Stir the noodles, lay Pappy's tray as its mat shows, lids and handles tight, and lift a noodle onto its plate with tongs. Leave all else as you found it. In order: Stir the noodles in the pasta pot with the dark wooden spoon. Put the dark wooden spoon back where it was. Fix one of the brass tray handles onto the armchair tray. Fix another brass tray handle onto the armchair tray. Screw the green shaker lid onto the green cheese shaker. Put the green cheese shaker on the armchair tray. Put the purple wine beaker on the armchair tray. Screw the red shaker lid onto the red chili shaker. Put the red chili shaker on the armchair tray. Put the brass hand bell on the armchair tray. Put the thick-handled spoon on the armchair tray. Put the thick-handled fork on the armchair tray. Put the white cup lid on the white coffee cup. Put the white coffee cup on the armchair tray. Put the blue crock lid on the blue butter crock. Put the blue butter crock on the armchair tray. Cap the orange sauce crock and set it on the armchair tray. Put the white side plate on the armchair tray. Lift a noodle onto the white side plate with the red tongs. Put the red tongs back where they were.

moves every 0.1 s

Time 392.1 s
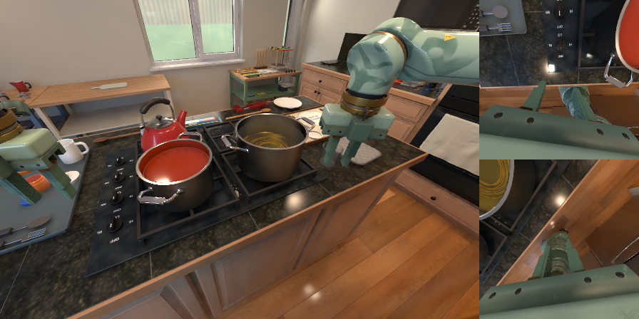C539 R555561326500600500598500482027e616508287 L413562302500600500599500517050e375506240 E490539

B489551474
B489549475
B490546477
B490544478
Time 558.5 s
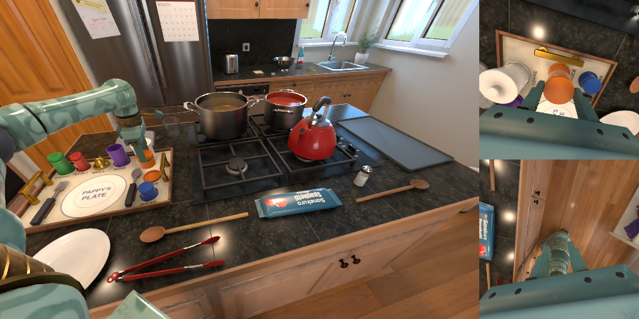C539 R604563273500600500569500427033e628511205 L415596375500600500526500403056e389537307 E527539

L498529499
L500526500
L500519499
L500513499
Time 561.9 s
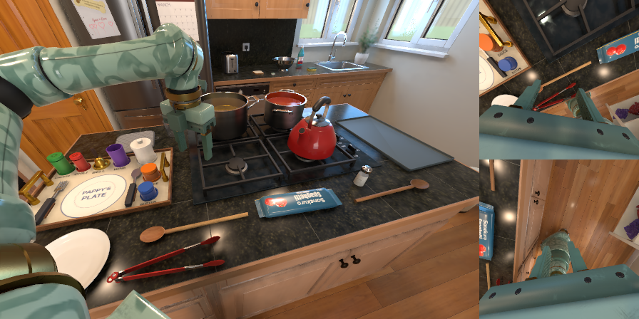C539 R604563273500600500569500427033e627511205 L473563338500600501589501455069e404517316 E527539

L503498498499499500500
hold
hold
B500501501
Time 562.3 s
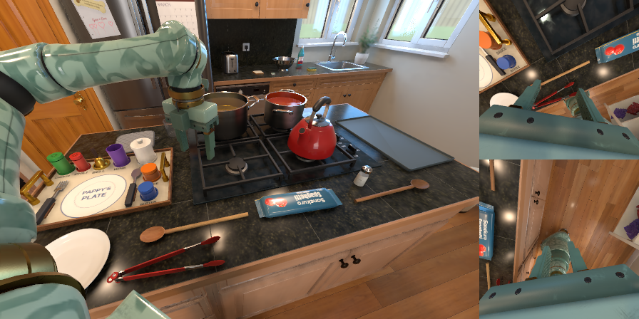C539 R604563273500600500569500427033e627511205 L474562337499600500590500456069e405517317 E527539

B496505508
L499500500 B490513522
B484522537
B479528547
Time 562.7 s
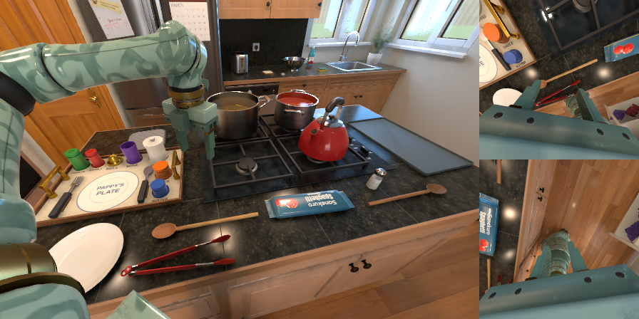C539 R604563273499600500569500427033e626511205 L474562337499600500590501456069e404517317 E526539

B476531552
B476531552
B480527546
B485520533
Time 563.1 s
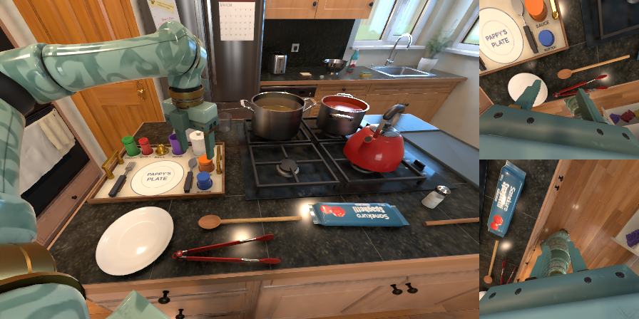C539 R604562273500600500569500427033e628511205 L474563337500600500590500456069e405517317 E527539

B492511518
B496507510
B496511516
B492520530
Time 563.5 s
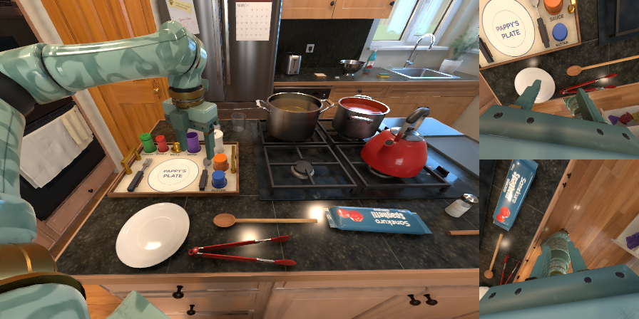C539 R604563273499600500569500427033e626511205 L474562337499600500590501456069e403517317 E526539

B488529544
B485535552
B484537554
B485534550
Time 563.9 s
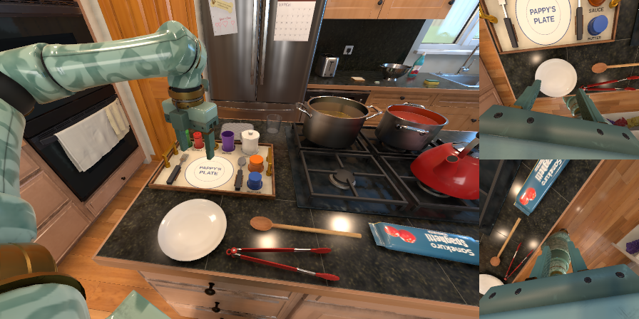C539 R604562273500600500569500427033e628511205 L474563337500600500590500456069e405517316 E527539

B488526540
B492518527
B497509513
B499509512
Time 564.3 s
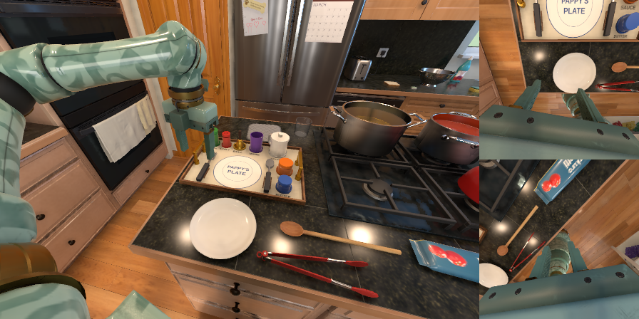C539 R604562273500600500569500427033e628511205 L474563337500600500590500456069e405517317 E527539

B498517525
B496529542
B494538554
B493541558
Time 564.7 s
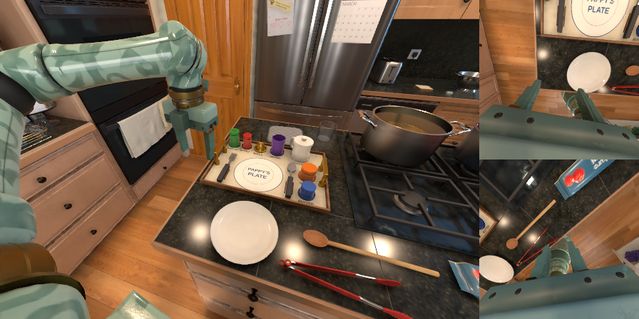C539 R604563273500600500569500427033e627511205 L474563337499600500590500456069e405517317 E526539

B493539555
B495532545
B497521529
B498509513
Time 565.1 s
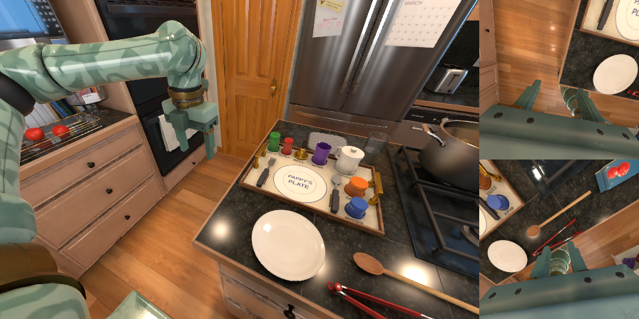C539 R604562273500600500569500427033e628511206 L474563337500600500590500456069e404517316 E527539

hold
hold
hold
hold
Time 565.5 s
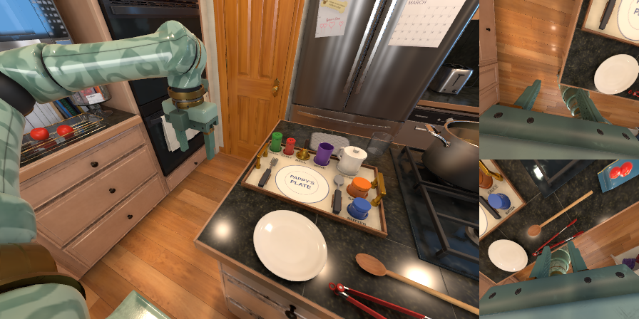C539 R604563273500600500569500427033e627511205 L474562337499600500590500456069e404517317 E526539

hold
hold
hold
hold
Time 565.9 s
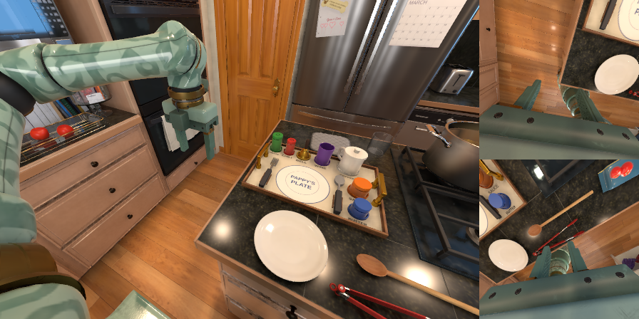C539 R604563273500600500569500427033e627511205 L474563337500600500590500456069e404517317 E527539

hold
E497500
E479500
E450500
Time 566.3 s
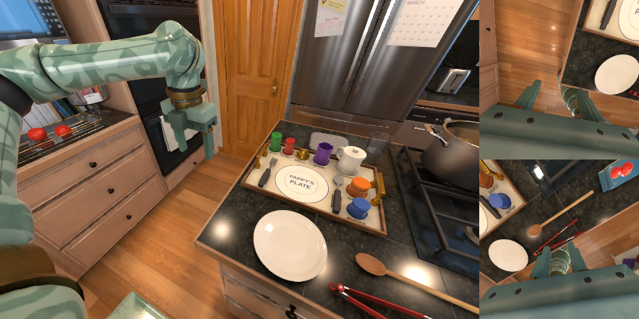C539 R603563275500600500570500428033e628511207 L472563337500600500590500457069e403517315 E525539

E421500
E406500
E415500
E443500
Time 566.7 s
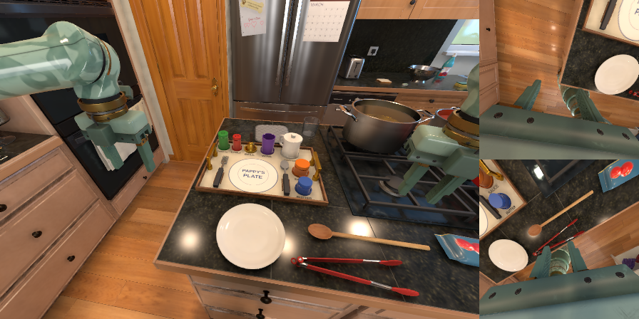C539 R581563307500600500590500456033e627511251 L437563321500600500599500490069e379517277 E506539

hold
hold
hold
hold
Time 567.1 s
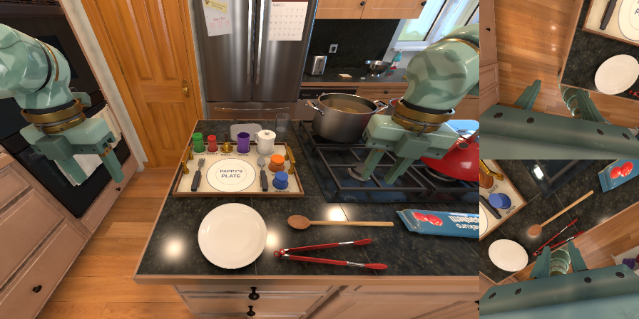C539 R572563315500600500594500465033e624511264 L427563314500600500600500500069e374517265 E500539

hold
hold
L505506500500500496460
L511513500500500492460
L517521501500500487476
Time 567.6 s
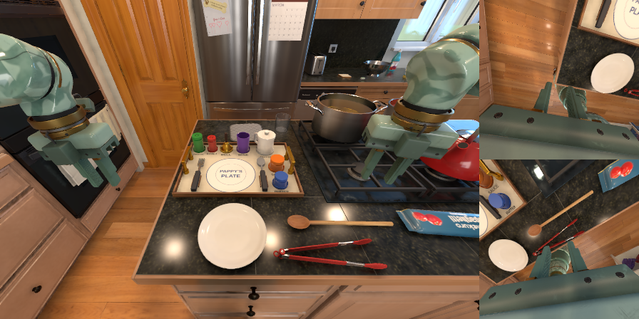C539 R572563315500600500594500465033e623511264 L430566314507600499600493500027e374519265 E500539

L521525501501500484500
L523528501501499482500
L524528501500499482500
L524527501500500482500
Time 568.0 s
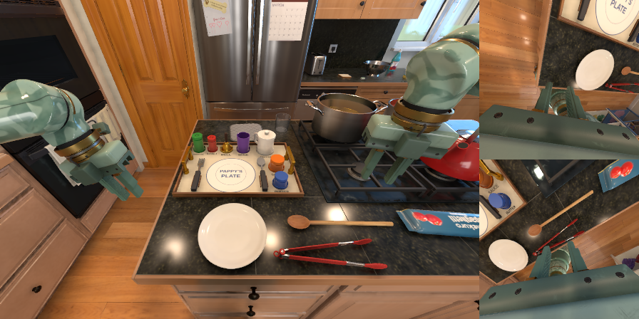C539 R572563315500600500594500465033e624511264 L440578315532595499595468501027e371528264 E500539

L524527501501500482500
L523527501501500481500
L523526501501500481500
L523526501501499482500
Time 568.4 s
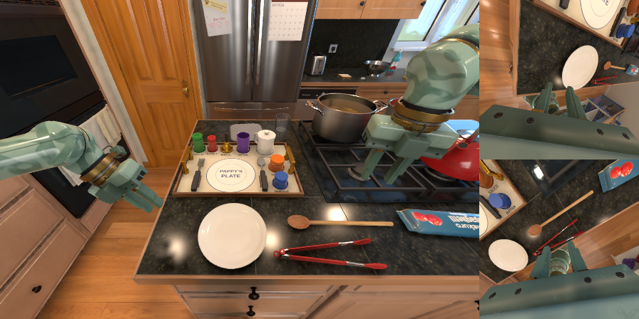C539 R572563315500600500594500465033e624511264 L450589315555583499583445500027e370536262 E500539

L523526501501499482500
L521525501501500483500
L519522501500500484500
L514516501500499488500
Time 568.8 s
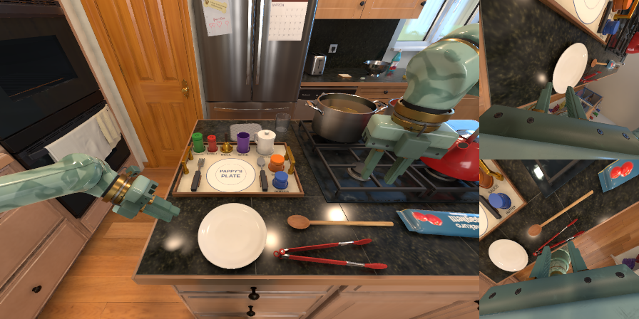C539 R572563315500600500594500465033e624511264 L459599316573568499568427500027e370545263 E500539

L509510501501499493500
L505505500501500496500
hold
hold
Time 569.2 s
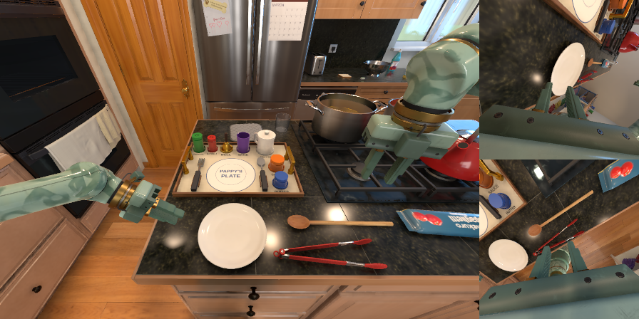C539 R572563315500600500594500465033e623511264 L460601316577564500564423500027e371548263 E500539

hold
L506509500
L513519500
L518526500
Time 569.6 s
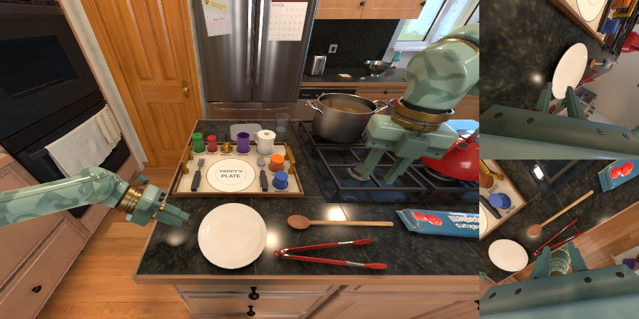C539 R572563315500600500594500465033e624511264 L463605316577564500564423500027e372550265 E500539

L519528501
L519527501e513510516
L517523500e511508513
L515515500e510508510
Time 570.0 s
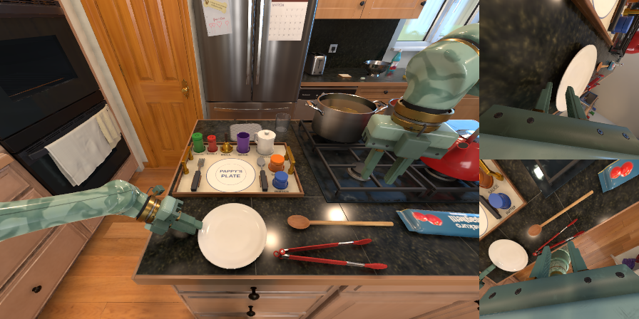C539 R572563315500600500594500465033e623511264 L472617317577564500564423500027e377555271 E500539

L513509500
L513505500
L517505499
L520505499
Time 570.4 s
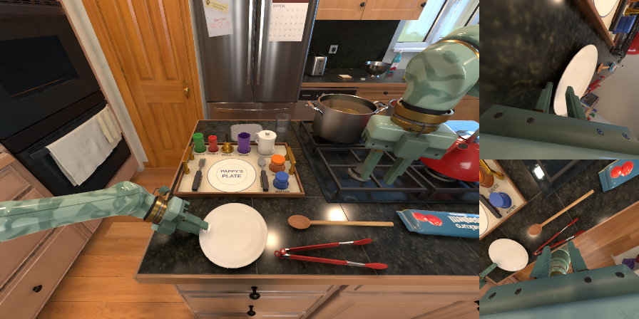C539 R572563315500600500594500465033e624511265 L475617317576565501565424500027e380556274 E500539

L520505499
L519505499
L517505499
L514505499
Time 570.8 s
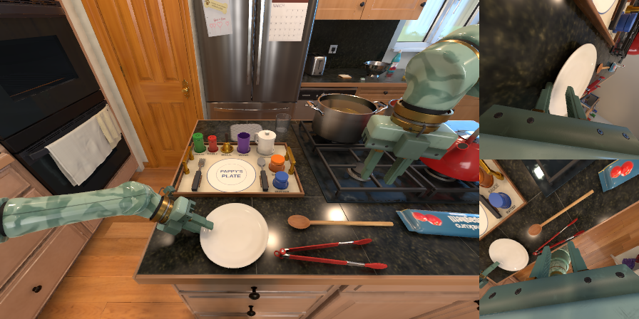C539 R572563315500600500594500465033e624511265 L479617317576565501565424500027e382556276 E500539

hold
hold
hold
L510506499500501499486
L509507499
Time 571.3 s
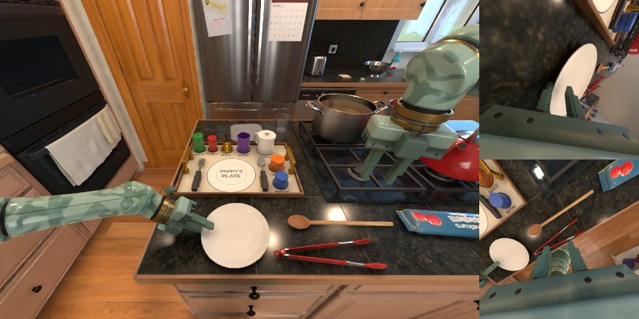C539 R572563315500600500594500465033e624511265 L480618317576566500566424500013e383556277 E500539

L506505500
L503504499
L503505500
L503505500499500499500
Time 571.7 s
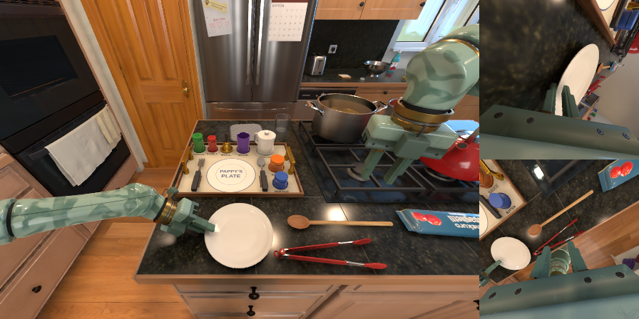C539 R572563315500600500594500465033e624511265 L481619317576565500565424499012e383557277 E500539

hold
hold
L503505499500500500497
hold
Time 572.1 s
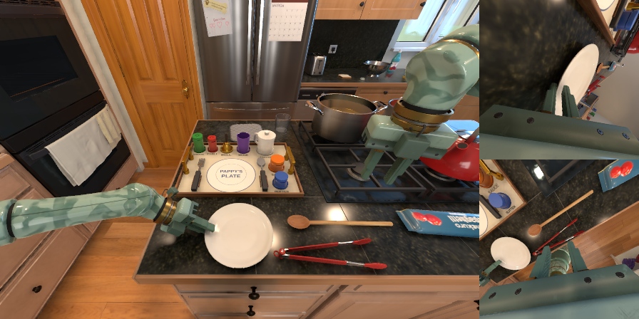C539 R572563315500600500594500465033e624511265 L480619317577564500564423500008e383558277 E500539

L503503500500500500497
L503503500
hold
hold
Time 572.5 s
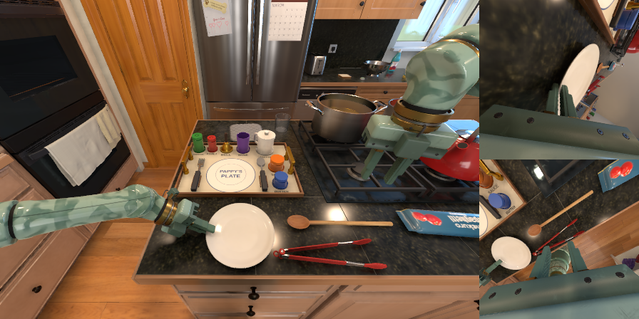C539 R572563315500600500594500465033e623511264 L481619317577564500564423499006e383558277 E500539

hold
L500500500499500501490
L500496500499500500500
L500490500500500496500
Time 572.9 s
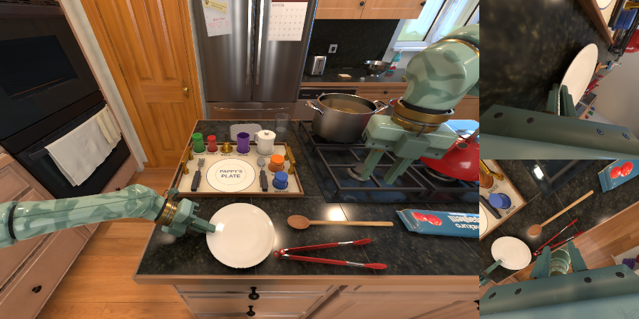C539 R572563315500600500594500465033e624511264 L481618317578562500562422500005e383559276 E500539

L501484500500499492500
L501479500500499489500
L501478500500500488500
L501482500500500489500
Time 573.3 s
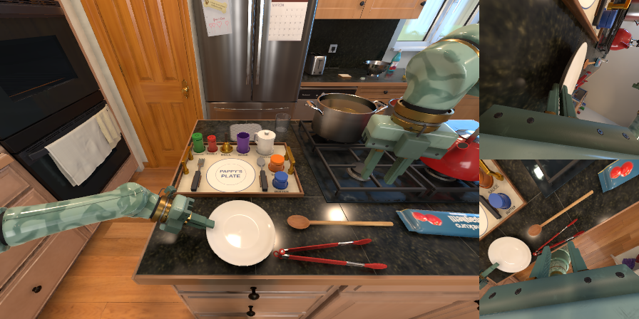C539 R572563315500600500594500465033e624511264 L482612317585553500553415500004e381561272 E500539

L501487500500500491500
L501492500
hold
hold
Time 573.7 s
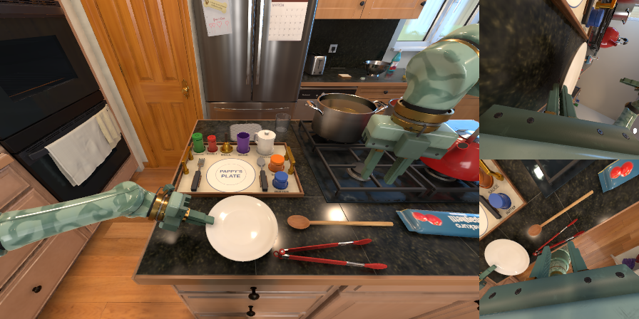C539 R572563315500600500594500465033e624511264 L482608317589545500545411500004e380562271 E500539

L500499499500500498500
hold
hold
L498497511500497499500
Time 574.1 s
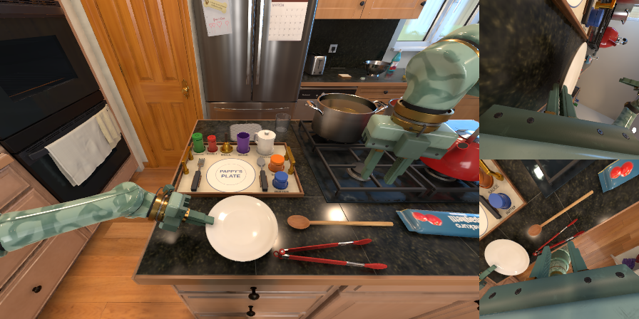C539 R572563315500600500594500465033e624511264 L482608317589545500545411500004e380563270 E500539

L496497525500493498500
L494496540500489498500
L493496548500486499500e508497512
L491494553501485499500e510495515
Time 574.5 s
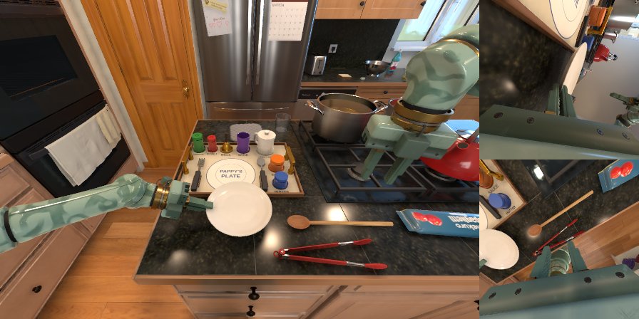C539 R572563315500600500594500465033e624511264 L480607329589544510544410506004e383562274 E500539

L491494554501485499500e512498515
L490494554500486499500e514500515
L490494553500486499500e516500516
L491494550501486499500e516500515
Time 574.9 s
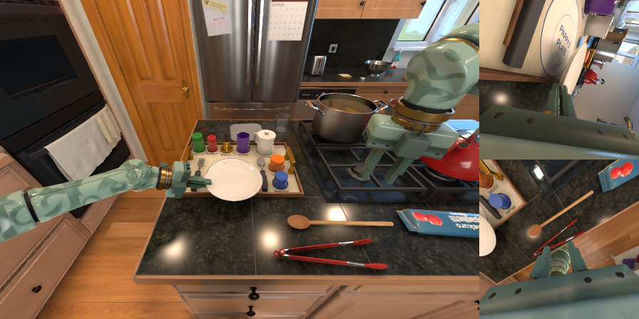C539 R572562315500600500594500465033e623511264 L476605354584545530542411516004e388561280 E500539

L492495545501487499500e516500514
L494496534501490499500e513500511
L496496522501494499500e509501507
L498497510501497499500e504502503
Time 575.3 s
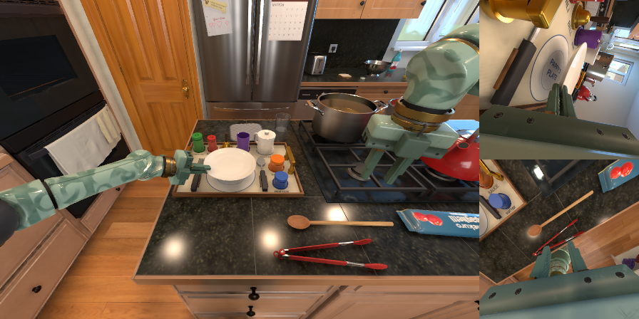C539 R572563315500600500594500465033e623511264 L473604369579545542539411522004e394560285 E500539

Le501502500
hold
hold
L500508498500500501500
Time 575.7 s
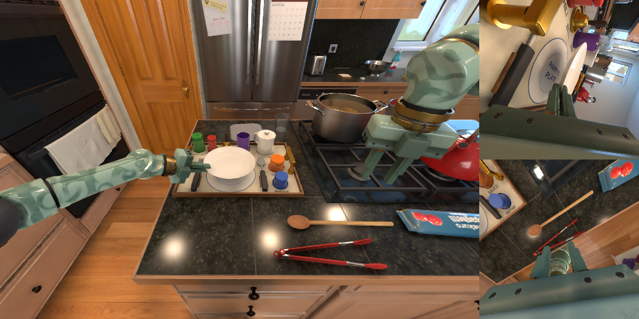C539 R572563315500600500594500465033e623511264 L473604371578545543539411522004e394560286 E500539

L501517497499501503500
L501519497497501506500
L500516498495500508500
L499514499494500510500
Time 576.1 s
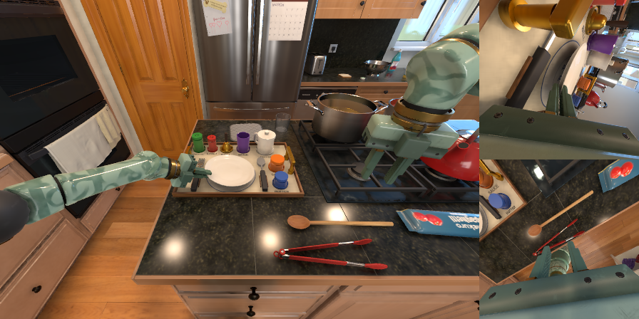C539 R572563315500600500594500465033e623511264 L473612370573555540548417527004e397559288 E500539

L499514498494500511500
L499514498494500511500
L499510499495500508500
L499508499497500506500
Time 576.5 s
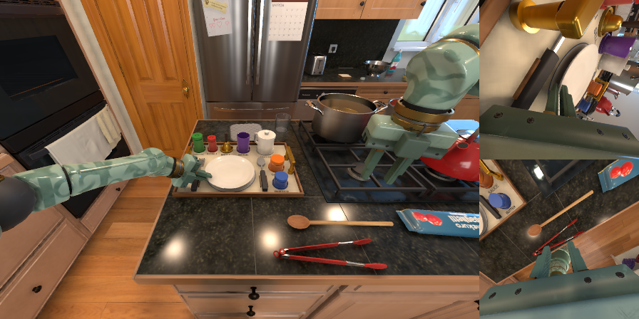C539 R572563315500600500594500465033e623511264 L473616370566565537557424532005e400554292 E500539

hold
hold
L501504500498500503512
L502503500
